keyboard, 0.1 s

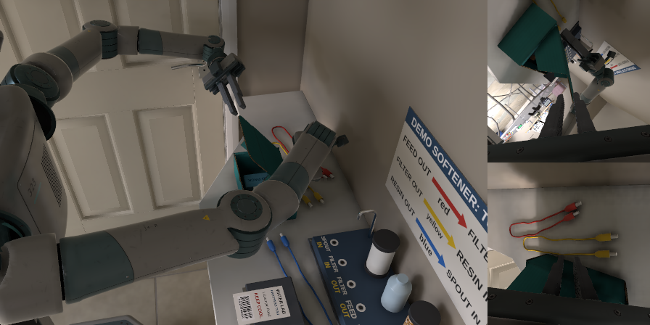R 148 908 920, -9 88 46, 16 47 -87, 20. L -22 754 1033, 31 20 -93, 74 -66 10, 20. Base. Camera 978, 0 68 73, 100 0 0

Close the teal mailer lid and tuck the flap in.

-
